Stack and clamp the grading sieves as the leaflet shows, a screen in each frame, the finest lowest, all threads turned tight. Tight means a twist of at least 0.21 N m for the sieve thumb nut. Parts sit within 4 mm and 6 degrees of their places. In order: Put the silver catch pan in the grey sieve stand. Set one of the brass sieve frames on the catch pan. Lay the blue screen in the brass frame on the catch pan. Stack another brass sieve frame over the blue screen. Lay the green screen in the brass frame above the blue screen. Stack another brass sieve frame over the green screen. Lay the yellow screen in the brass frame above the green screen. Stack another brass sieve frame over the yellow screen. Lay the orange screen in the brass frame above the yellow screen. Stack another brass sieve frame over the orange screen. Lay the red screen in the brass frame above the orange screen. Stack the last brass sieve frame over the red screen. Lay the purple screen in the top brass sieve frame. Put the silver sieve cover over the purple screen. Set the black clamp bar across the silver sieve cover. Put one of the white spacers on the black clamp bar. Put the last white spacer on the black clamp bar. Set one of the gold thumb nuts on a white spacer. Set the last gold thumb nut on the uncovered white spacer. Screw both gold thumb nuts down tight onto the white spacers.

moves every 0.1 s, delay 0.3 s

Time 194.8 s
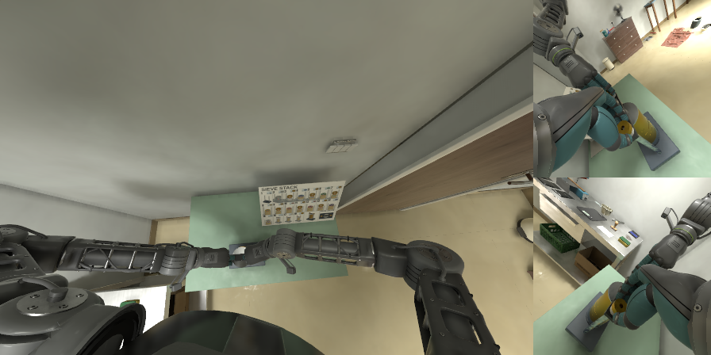C569 R494700242500600500401500484023t515527624i524565625m506566625r490542556e600622234 L459700236500600501400500510024t516472624i524434625m507434625r490458556e363597247 E514569

R500500499500536500500t502508498i499494498 L501500501499536501500t498491498i499505499m500505499e522499540
R501500499500539500500t502507498i499495499m500497499 L501500501500540501500
R500500499499544499500i499496499m500496499 L501500501500546501500r500500499
R500500499499550499500i499495499 L501501501500551500500
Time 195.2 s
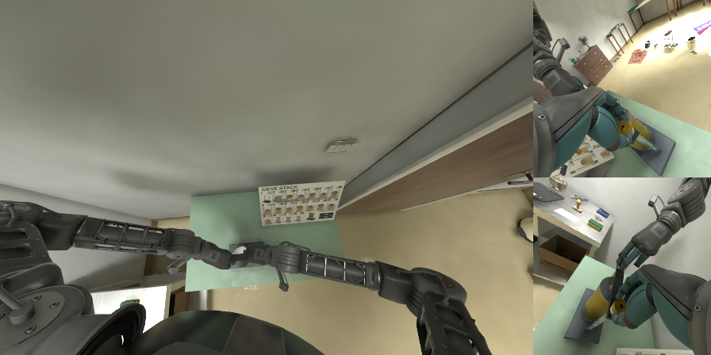C569 R493700241500600500404500527023t516528624i524565625m506566625r490543556e602632216 L459700236500600500414500551023t515472624i524433625m507434625r490457556e369597260 E514569

R500500499500551499500m500495498e467524438 L502501501500552500500t499493498i499504499m500504498
R501500499501548499500i499495499m500496499 L502501501500549501500t499494498i499503499e544509536
R501500499501534499500t501503499i500498499m500498499 L501500501500534501500t499498500i500501500m500501500
Rt500499500i500501500m500501500 L501500501t500501500i500499500m500499500
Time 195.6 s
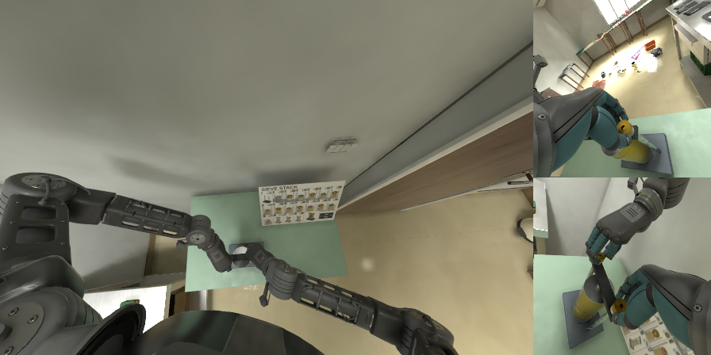C569 R493700241500600499439501579023t515528624i524565626m506566625r490543556e594642191 L459700237501600500464500593023t515472624i524433625m507434625r490457556e382599275 E514569

R500501500500490500500t500497500i500502500m500503500 L500500500500490500500t500503500i500498500m500497500
R501500500500469500500t500495500i500504500m500504500 L500501500500469500500t500505500i500496500m500495500
R501500500501455501500e537482548 L499500500500454500500
R500499499501449501500 L499500499500448500500i500498500r500501502
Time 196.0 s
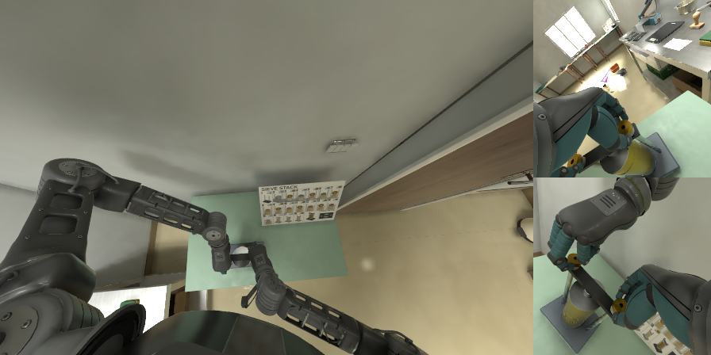C569 R493700241500600500460500591026t516527624i524567626m506568625r490543556e588644184 L459700237500600500487500599026t515473624i524431626m507432625r490457555e389601280 E514569

R500499500500451501500i500502500r500499503 L498499499499450500500t500502500r500501505
R500499501500456501500t499500500r500498506 L498499499499455499500r500502508
R501499501500460501500r500497507 L499499499500460499500r500502506
R500499500500465501500t499500500r500498506e503472558 L500500498500465499500r500501505
